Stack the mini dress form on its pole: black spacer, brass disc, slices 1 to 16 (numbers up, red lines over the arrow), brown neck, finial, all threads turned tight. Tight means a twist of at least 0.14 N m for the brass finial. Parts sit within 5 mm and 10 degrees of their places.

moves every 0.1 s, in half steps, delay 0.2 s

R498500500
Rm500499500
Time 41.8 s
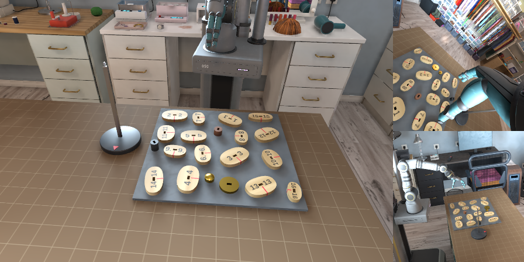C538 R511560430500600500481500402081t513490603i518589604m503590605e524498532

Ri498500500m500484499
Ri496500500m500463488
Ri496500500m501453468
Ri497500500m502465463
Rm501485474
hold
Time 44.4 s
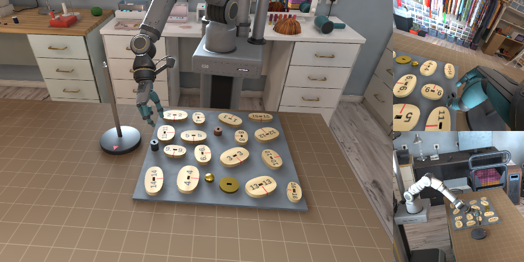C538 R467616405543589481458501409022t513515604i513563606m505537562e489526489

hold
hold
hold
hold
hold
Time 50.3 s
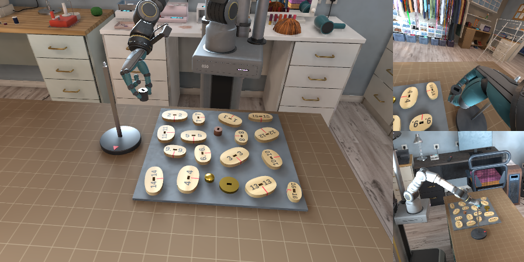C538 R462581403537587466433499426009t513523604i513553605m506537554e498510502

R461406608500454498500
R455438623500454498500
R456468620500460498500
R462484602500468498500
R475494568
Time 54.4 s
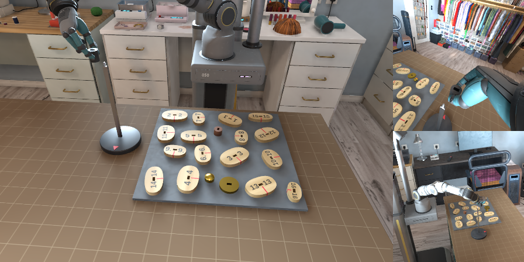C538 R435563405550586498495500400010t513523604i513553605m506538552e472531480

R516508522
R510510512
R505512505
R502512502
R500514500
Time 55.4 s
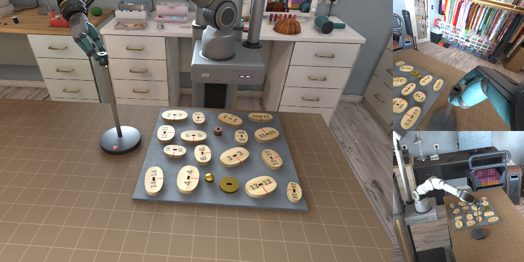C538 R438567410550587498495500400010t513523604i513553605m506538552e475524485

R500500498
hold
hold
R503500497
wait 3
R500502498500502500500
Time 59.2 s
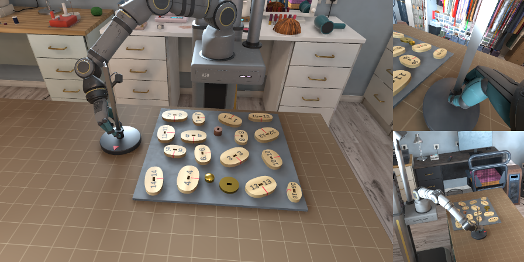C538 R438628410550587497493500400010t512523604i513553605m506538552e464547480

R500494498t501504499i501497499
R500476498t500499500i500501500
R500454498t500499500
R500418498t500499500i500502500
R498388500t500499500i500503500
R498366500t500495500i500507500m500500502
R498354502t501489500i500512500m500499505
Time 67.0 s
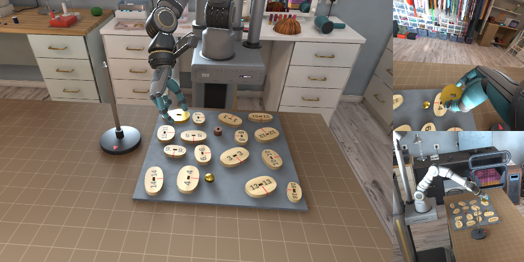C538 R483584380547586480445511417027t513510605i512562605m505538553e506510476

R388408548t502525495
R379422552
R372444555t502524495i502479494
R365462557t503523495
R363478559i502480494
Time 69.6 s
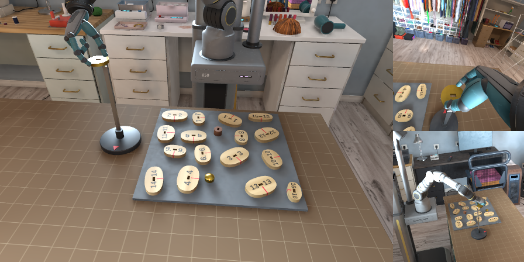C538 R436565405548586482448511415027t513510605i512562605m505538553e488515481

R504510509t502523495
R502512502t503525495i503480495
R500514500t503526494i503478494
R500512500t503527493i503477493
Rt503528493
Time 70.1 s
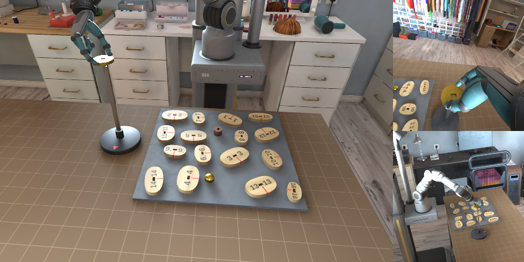C538 R437567409548586483450511414027t513511605i513562605m505538553e489513483

R500508500i503476493
hold
Rt503526494i502477493
Rt503525495i501479494
hold
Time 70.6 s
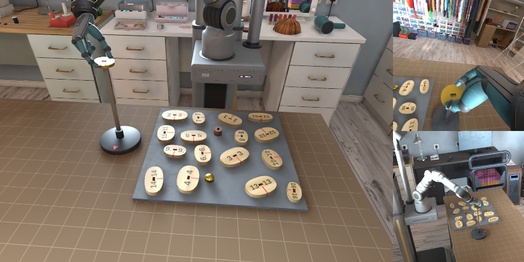C538 R437568409548586483450511414027t512511605i514562605m505538553e489513483

Rt503523495i502481495
R500504500t503522496i503482496
R500508500t503521496i503483496
R500514500t502520496
R500516500
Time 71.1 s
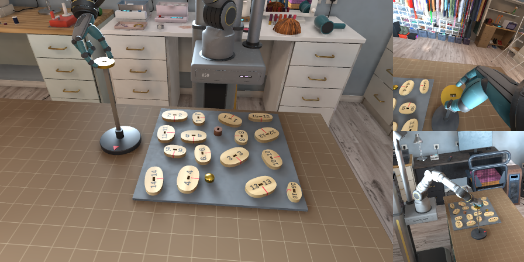C538 R437568409548586483450511414027t513510605i513562605m505538553e489513483

R500518498t502524495i502481495
R500518498t503528494i503477494
R500524498t503529493i503476493
R500532498
R500550498t504528494
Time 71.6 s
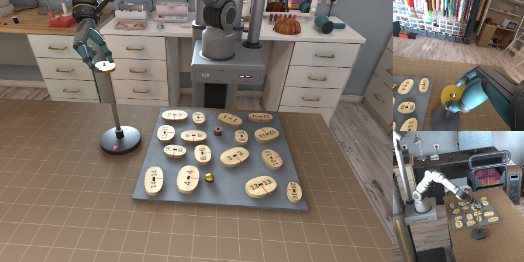C538 R437572409548586483450511414027t512510605i514561605m505538553e489513483

R502570498t503527494i502476492
R502602498t502526495i501477493
R502628498t502524495i501479494
R500648500t503523496i502480495
R500656500t503522496i503482495
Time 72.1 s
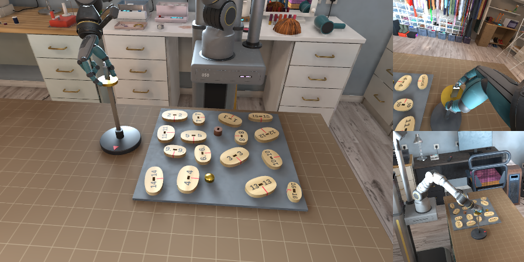C538 R437586409549586483450511414027t511510605i512561605m505538553e486516481

R500656500t503520497i502483496
R502650500t503520497i502484496
R502620500t503522496i502483495e466556478
R502588500t503524496i502481495
R502554500t504526495i503479494
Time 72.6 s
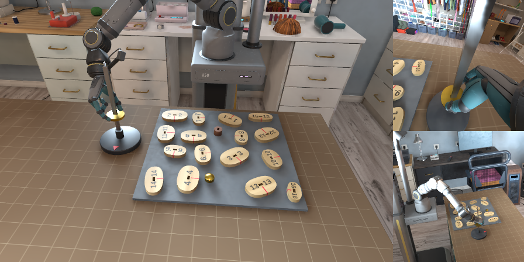C538 R437615409549586483451512414027t511510605i513561605m505538553e477527477

R500534500t504528494i503476493
R500518500
hold
Rt503527494i503477492
Rt503526495i503478494
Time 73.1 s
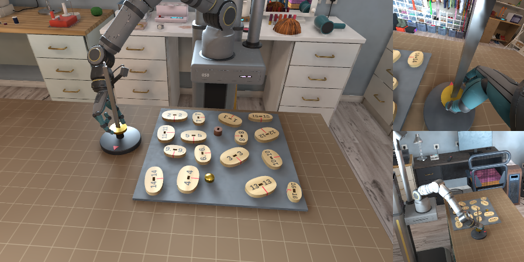C538 R437622409548586483450511414027t511510605i512561605m505538553e475532475

Rt503524495i503480494
hold
Rt502518498i503485497
Rt501506499i501495499
R500494500t500499500i499500500
R498478502t500498500i499501500
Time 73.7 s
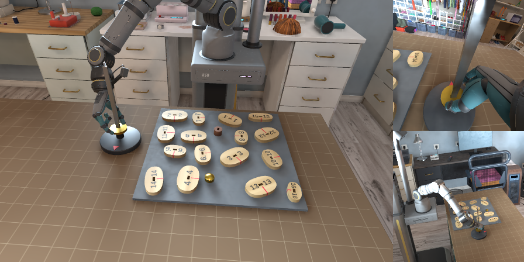C538 R437622409548586483450511414027t511510605i513561605m505538553e475532475

R491462506t500497500i500501500
R464454523502500502500t500497500i500502500
R436456540503502505500t500495500i500508500m500499503
R426464558504516509500t501492500i500513500m500499506
R437472564504532511500t501490500i501515500m500499506
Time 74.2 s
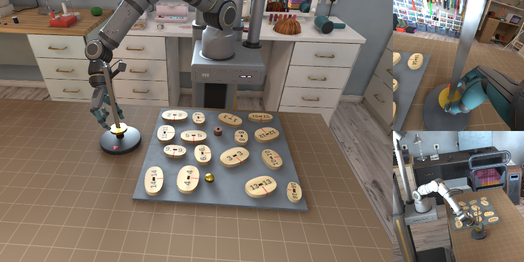C538 R434617410548586484450511414032t511506605i512564605m505538553e476530476

R479482559505554513500t501495500m500500505
R523490546507568514500m500500504
R557500532511574515500
R575506524514572513500e577428520
R579510521514570511500e583444503
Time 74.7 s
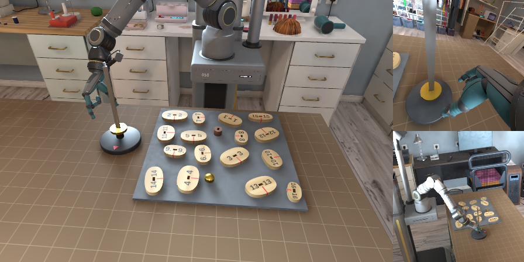C538 R428613420534590473425509434048t513498605i513580606m505536562e482519482

R580512519517566508500e600460472
R580514519517564506500e625476443
R582514517520566504500
R589512513518574504500
R596508512517582506500e650512448
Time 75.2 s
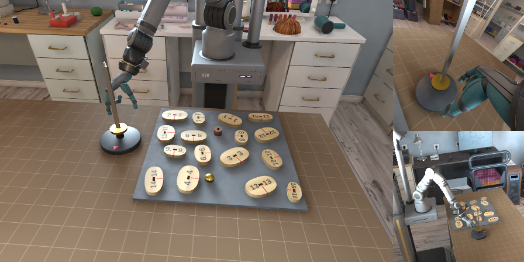C538 R443616424516594472404509474048t513498605i513580605m505536562e501511477

R604506512513590505500e623512469
R606506510511592506500e592512483
R608510513507594506500e557510490
R608512511503596507500e531512490
R608512511498596510500e515512487
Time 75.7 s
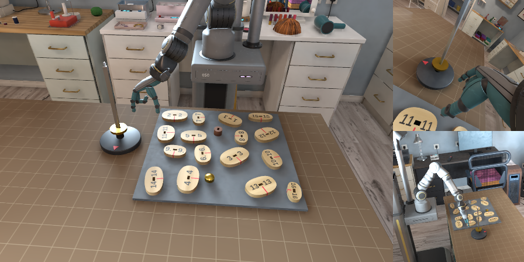C538 R461618427500597476405507530048t513498605i513580605m505536562e523512471

R610512511493596513500e506516481
R610512511490596516500e501520476
R610514511487596522500e498528469
R611514509486596526500e496536462
R611516507489596530500e491544455
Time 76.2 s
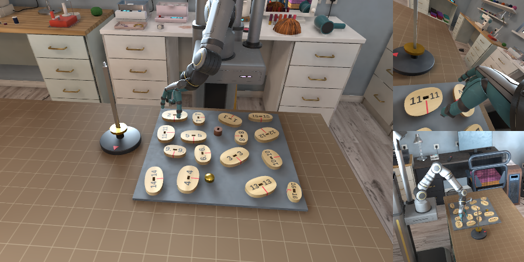C538 R479620430480596479435504576048t513498605i513580605m505536562e525514469

R609516507491596535500e488554450
R607516506496596536500e483564445
R607516504500596537500e477574444
R607518504505596536500e471584443
R605518504507596532500e462588447
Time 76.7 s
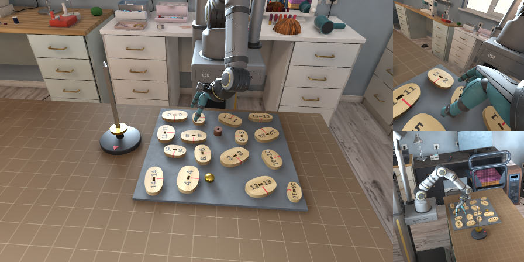C538 R501623433450586498497501600048t513498605i513580605m505536562e523525459

R604518504510596529500e447592452
R601518505511594525500e428592462
R593518503510590519500e418588472
R579514502507580514500e417574485
R561510501505564507500e432556494
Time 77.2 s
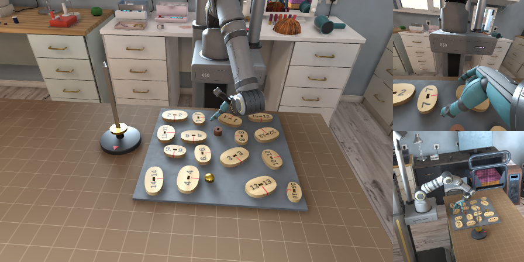C538 R519625436444576533550499587048t513498605i513580605m505536562e517538451

R537506500501542504500e453534498
R519504498500524502500
hold
hold
R498500498500502500500
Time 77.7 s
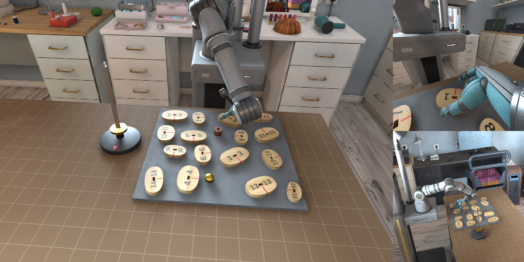C538 R529626437454572552576500566048t513498605i513580605m505536562e505548450

R498500500
R498504500
R498514502t500506501i500493501e492516498
R498526502t500502500i500499500e486528497
R498534502t500507501i500493501m500500499e484536497
R498534502t500497499i500503499m501500500e489538494
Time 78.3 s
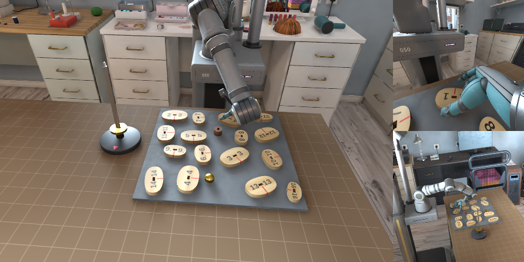C538 R529628437455572553576500564044t513500605i513577606m505536562e504550449

R498526500t500501500i500499500m500500501
R500514500t500496499i500504499m500500501
Rt500499500
hold
hold
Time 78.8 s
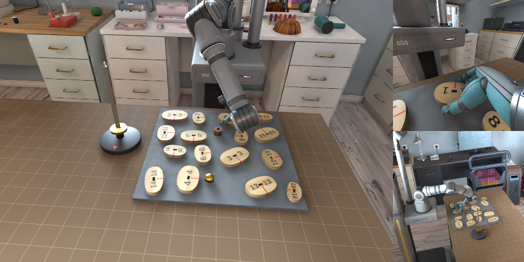C538 R529633437455572553576500565044t513501605i513578606m505536563e503554449

hold
hold
hold
R498498502
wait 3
R500502500t500499499i500498500
R500504500t500505499i500493500e492512500
Rt500510500i500488500e494510501
Rt500502500i500498500
Rt500507500i500494500m500500499
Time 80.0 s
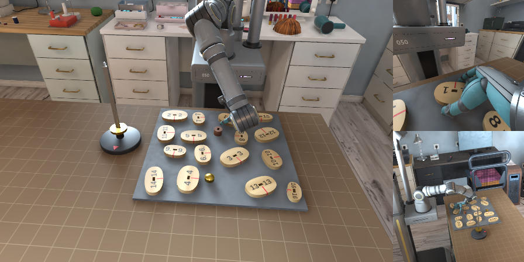C538 R529633437455572553576500564040t513503604i513574605m505536563e502555449

R498496500t501513500i501488500m500500497
R498480500500498500500t501517499i501483499e489494504
R494462499500494500500m500500497e480492506
R480444490500474500500t501517498i501483498m500500497e489484506
R459434479500450500500e503478503
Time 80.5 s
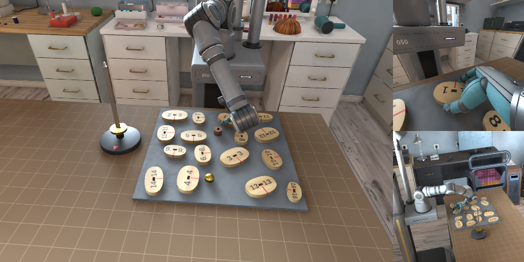C538 R529632437455572553576500565035t513506605i513571606m505537560e501555449

R443430461500428500500m500500497e529466498
R430428446500414500500t500517499
R422428432502406500500
R414428423502402502500m500500498e546444504
R410430415502402502500e547432512
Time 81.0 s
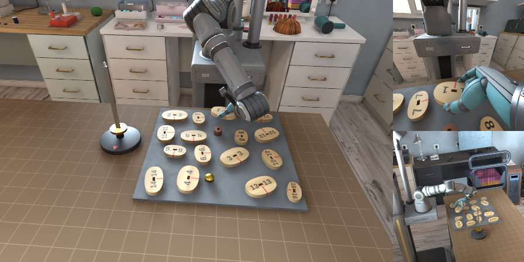C538 R522622432442572537554500584035t513506604i513571605m505537556e502551450

R406430411500402502500e537424520
R403430410500404502500m500501498
R396430411500404502500
R391430416502402502500
R388430423502402502500
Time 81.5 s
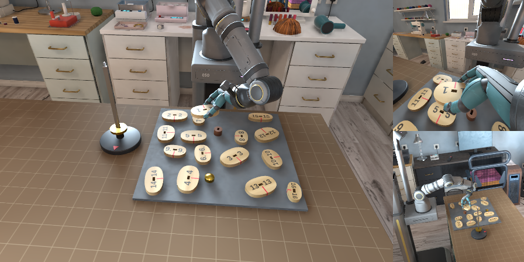C538 R503608414432572491488501599035t512506605i513571605m505537553e509536453

R385428433500400502500
R385428443500400502500
R387428456500398502500
R392428469500398502500
R397428484500398500500
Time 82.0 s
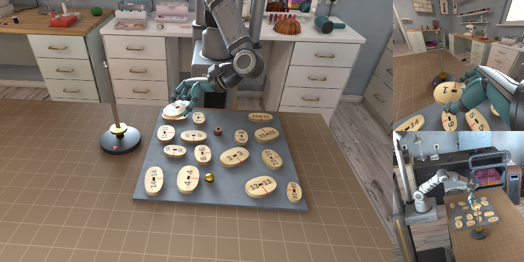C538 R482595398450572452432501573035t512506605i513571605m505538553e502519467

R404428498502398500500
R412430510502398500500
R420432520502400502500
R431436526500406502500
R441440528500414500500
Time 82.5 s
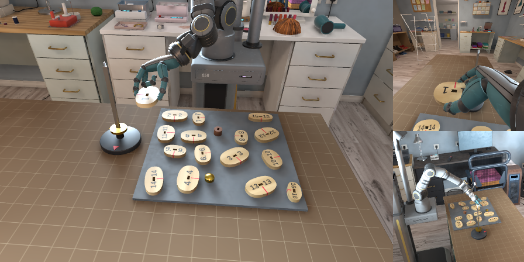C538 R466583394484572432403501523035t512506605i513571605m505538553e500506486

R449446530502416498500
R449446528504414499500e440508561
R444442525502410498500e414522551
R437438519500406500500
R428444511498402500500
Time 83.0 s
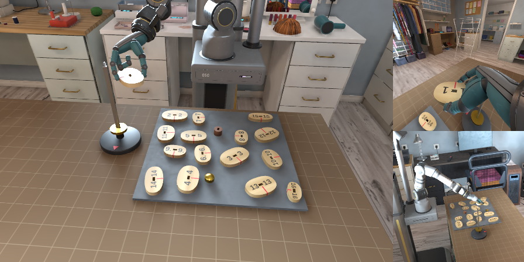C538 R456571399527572436408500460035t512506605i513571605m505538553e497503502

R422462500498402500500
R418484491498406500500
R421504485500418500500
R436518484502436500500
R459518489502460500500
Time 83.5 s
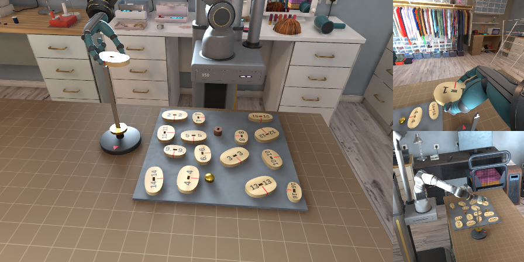C538 R444562400559572464449499414035t512506605i513571605m505538553e474519498

hold
hold
hold
hold
hold
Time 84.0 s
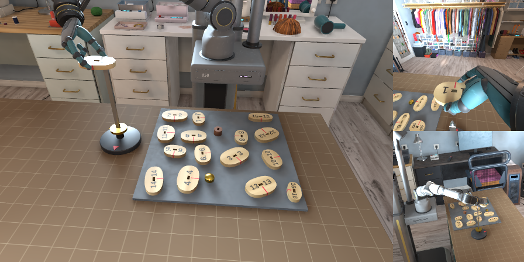C538 R437564399566572479469500405035t512506605i513571605m505538553e467530490

R499502522
R499504545500498500500
R498506565
R500508569
R501510551t502517498
R502510531
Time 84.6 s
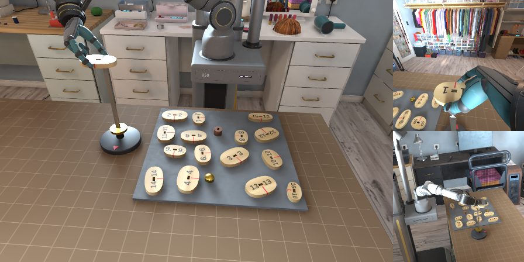C538 R437565405566572479470500405035t512506605i513571605m505538553e468527496

R499512512
R500512502
R500514500
R500514500
hold
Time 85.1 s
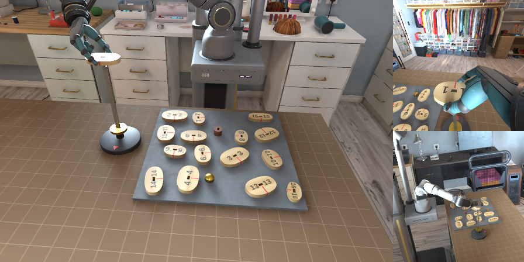C538 R437567410566572479470500405035t513506604i513571605m505538553e468525499

hold
hold
hold
hold
hold
R502500498
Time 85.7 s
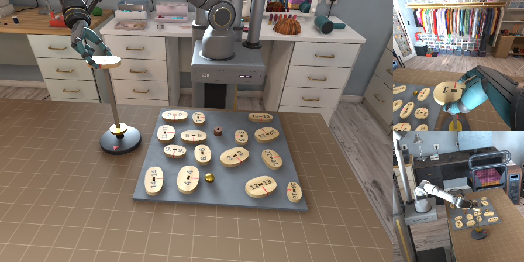C538 R437569410566572479470500405035t514506604i513570605m505538553e467526499

Rt499517499
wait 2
R500504498500498500500
R500510498500496500500
R500514498
R500518498
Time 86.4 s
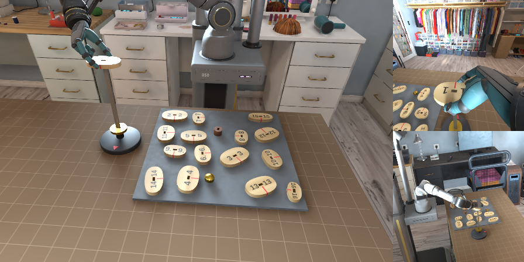C538 R437569410566572479471500404036t512506604i513570605m505538553e467526499

R500518498
R500520498
R500524498
R500532498
R500550498
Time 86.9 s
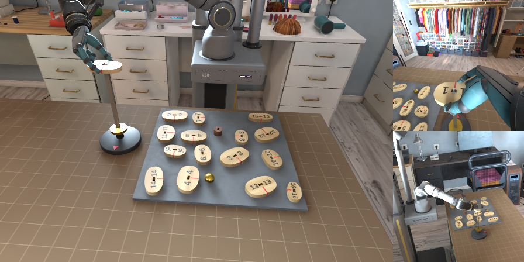C538 R437573410567572480472500404036t512506604i513570605m505538553e466527499

R500570498t502518498
R500602498
R500628498
R502648498
R502656498
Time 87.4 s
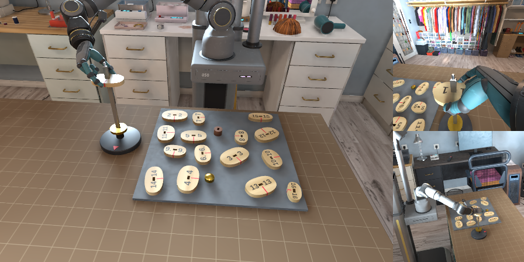C538 R437587410567572480472500404036t513506604i513570605m505538553e463532499

R502652498
R500640498
R500610498
R500578498
R500550498
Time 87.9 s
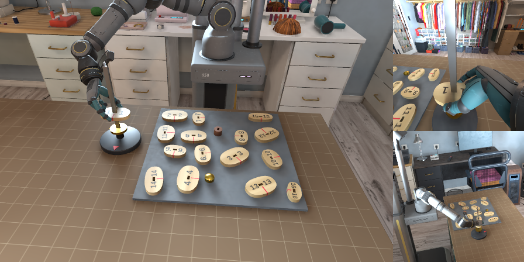C538 R437612410567572480472500404036t513505604i513570605m505538553e459544497

R502530498
R502518498
hold
hold
hold
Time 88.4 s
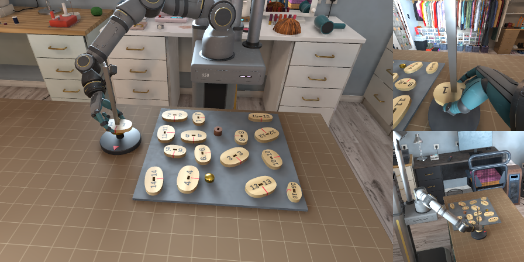C538 R437621410567572480472500404036t513505604i513570605m505538553e457551495

hold
R500498498t500509500i501492500
R500494500t500499500i500499500
R496476499i500501500
R489458504t500499500i500502500
R459446518t500499500i500502500
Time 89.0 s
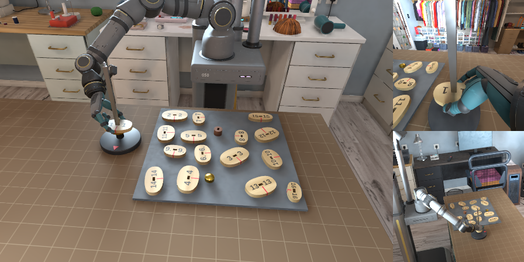C538 R437621410567572480472500404038t513503604i513571605m505538553e457551496

R433444537t500498500i500502500
R440456573t500493500i500509500m500499504
R469470606500498500500i500509500m500500505
R509486633t500496500m500500505e503444603
R540494639m500500505
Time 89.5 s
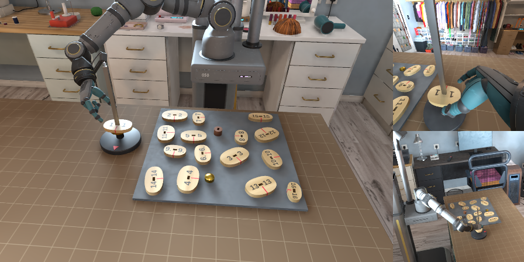C538 R429612416566572480472500404046t513499604i513578606m505537555e457549497

R572504626m500500504
R601512603502496498500m500500504
R625520567
R642526534
R650528507
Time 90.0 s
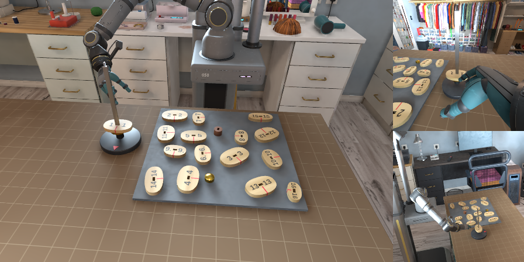C538 R441612441567572481473500404050t513496604i513582605m505537562e461535519

R655530494
R652536489500496500500
R642544493
R612554501
R578558508
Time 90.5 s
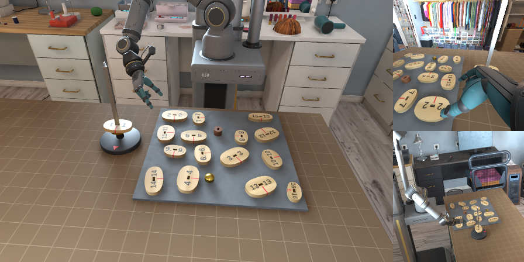C538 R469619441567572482474500403050t513496604i513582605m505537562e464531525

R543546509
R519528506
hold
hold
hold
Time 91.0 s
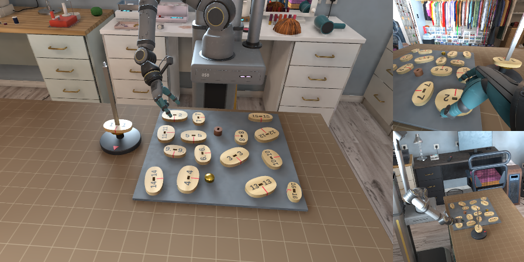C538 R478626443567572482475500403050t513496604i513582605m505537562e462536527

hold
R500512498t500503501i500498501
R500524498t500508501i500493501m500500498
R500534498t500503500i500498500m500499500
R498536500t500507501i500494501m500499499
R498528500t500497499i500504499m500500501
hold
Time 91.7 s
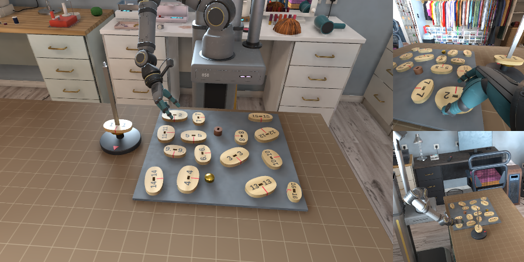C538 R479630443567572483475500403043t513501605i513577606m505537562e460540527

Rt500495499i500504499
hold
Rt500499500
hold
Rt500504500i500498500
R500502498t500509500i500492500
